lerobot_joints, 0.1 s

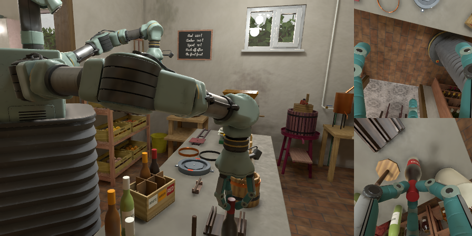R joints 97 66 -113 84 -112 88 -81, 482 -493 193, 0 0 -100, -31 -95 0, 13, tips 0 -15 144, 13 6 144, -14 7 144. L joints 122 39 -106 77 -111 125 -98, 540 284 474, 0 0 -100, 0 -100 0, 142, tips 0 82 147, 71 -41 147, -71 -41 147. Torso joints 411. Base. Camera 124 -932 536, 40 89 -22, 91 -41 2
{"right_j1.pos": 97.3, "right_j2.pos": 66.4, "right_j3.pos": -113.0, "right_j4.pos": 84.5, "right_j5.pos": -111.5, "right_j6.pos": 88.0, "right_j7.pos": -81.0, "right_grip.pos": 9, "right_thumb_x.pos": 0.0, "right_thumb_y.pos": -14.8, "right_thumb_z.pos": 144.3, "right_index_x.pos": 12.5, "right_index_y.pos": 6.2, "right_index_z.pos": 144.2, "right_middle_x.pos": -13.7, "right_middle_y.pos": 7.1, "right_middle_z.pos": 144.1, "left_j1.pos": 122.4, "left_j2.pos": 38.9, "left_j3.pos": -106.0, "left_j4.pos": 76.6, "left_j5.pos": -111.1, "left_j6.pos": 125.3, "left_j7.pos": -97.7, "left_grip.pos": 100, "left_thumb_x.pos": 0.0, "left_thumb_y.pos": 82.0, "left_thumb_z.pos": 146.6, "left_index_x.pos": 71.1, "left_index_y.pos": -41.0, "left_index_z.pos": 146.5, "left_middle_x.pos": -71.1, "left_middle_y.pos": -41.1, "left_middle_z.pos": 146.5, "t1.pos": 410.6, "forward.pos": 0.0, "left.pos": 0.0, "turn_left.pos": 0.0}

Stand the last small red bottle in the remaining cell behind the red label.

{"right_j1.pos": 99.7, "right_j2.pos": 66.7, "right_j3.pos": -113.0, "right_j4.pos": 85.4, "right_j5.pos": -112.2, "right_j6.pos": 90.7, "right_j7.pos": -81.6, "right_grip.pos": 0, "right_thumb_x.pos": 0.0, "right_thumb_y.pos": 3.2, "right_thumb_z.pos": 134.4, "right_index_x.pos": -12.5, "right_index_y.pos": -6.8, "right_index_z.pos": 126.2, "right_middle_x.pos": 11.3, "right_middle_y.pos": -5.9, "right_middle_z.pos": 127.2, "left_j1.pos": 122.4, "left_j2.pos": 39.0, "left_j3.pos": -106.0, "left_j4.pos": 76.7, "left_j5.pos": -111.1, "left_j6.pos": 125.3, "left_j7.pos": -97.6, "left_grip.pos": 100, "left_thumb_x.pos": 0.0, "left_thumb_y.pos": 82.0, "left_thumb_z.pos": 146.6, "left_index_x.pos": 71.1, "left_index_y.pos": -41.0, "left_index_z.pos": 146.5, "left_middle_x.pos": -71.1, "left_middle_y.pos": -41.1, "left_middle_z.pos": 146.5, "t1.pos": 410.7, "forward.pos": -0.1, "left.pos": 0.0, "turn_left.pos": 0.0}
